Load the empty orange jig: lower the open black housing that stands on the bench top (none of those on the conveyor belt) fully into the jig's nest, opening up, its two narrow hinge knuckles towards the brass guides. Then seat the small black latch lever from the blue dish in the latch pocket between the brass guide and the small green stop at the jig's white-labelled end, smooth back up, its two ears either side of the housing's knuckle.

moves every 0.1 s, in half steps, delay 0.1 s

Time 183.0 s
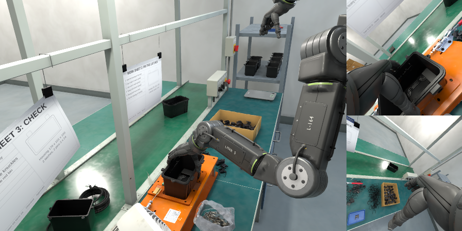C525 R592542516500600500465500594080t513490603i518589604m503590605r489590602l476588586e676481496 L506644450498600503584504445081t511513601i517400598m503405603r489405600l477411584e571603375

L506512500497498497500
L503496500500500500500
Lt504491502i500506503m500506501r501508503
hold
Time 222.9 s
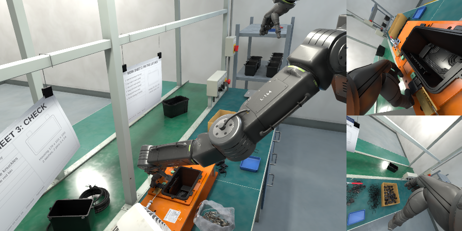C525 R592541516500600500465500594080t513490603i518589604m503590605r489590602l476588586e676481496 L479663451476596511458500409020t514483591i514438591m505463562r492466555l482467550e534585394

L500478500
L503462497
L508446494
L516428490e486456440
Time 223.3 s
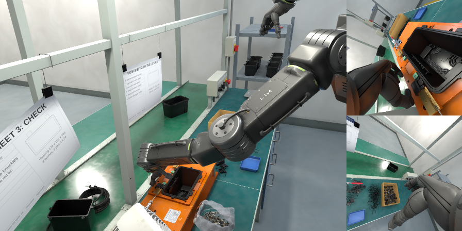C525 R592542517500600500465500594080t513490603i518589604m503590605r489590602l476588586e676481496 L479660452476596511458500409020t514483591i514438591m505463562r492466555l482467550e533584392

L523418489e485444433
L525418490
L524428491
L518446495
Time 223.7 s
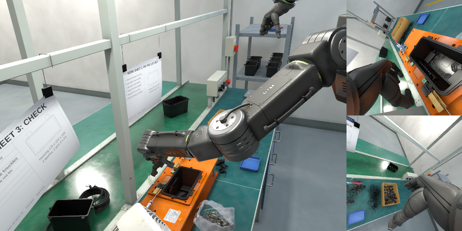C525 R592541516500600500465500594080t513490603i518589604m503590605r489590602l476588586e676481496 L481648450475596510459499409020t514483591i514438591m505463562r492466555l482467550e531575380

L514464496
L508480497
hold
hold
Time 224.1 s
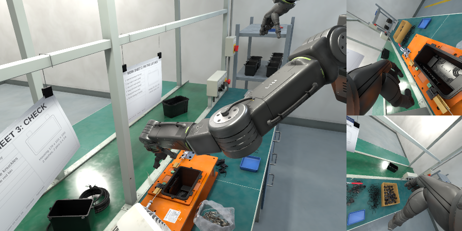C525 R593542517500600500465500594080t513490603i518589604m503590605r489590602l476588586e676481496 L484641449476596511458500409020t514483591i514438591m505463562r492466555l482467550e531570376

L503496500
hold
hold
hold
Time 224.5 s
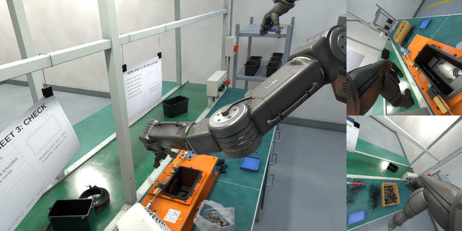C525 R592541516500600500465500594080t513490603i518589604m503590605r489590602l476588586e676481496 L484640449476597511458500409020t514483591i514438591m505463562r492466555l482467550e531570376

hold
hold
hold
hold
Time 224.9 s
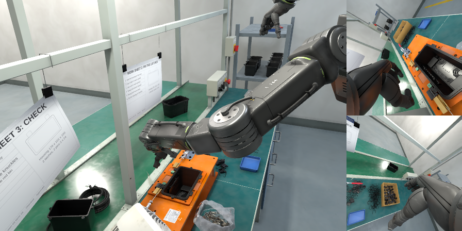C525 R592541516500600500465500594080t513490603i518589604m503590605r489590602l476588586e676481496 L484640449476597511458500409020t514483591i514438591m505463562r492466555l482467550e531570376

done
